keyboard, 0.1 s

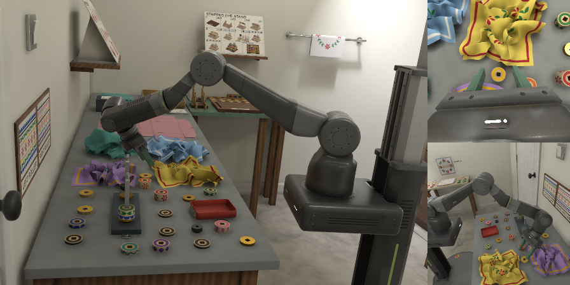R -199 520 1482, 47 84 28, 51 -1 -86, 62. Base. Camera 592, 2 28 96, 100 -8 0

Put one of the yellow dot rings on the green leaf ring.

> f2
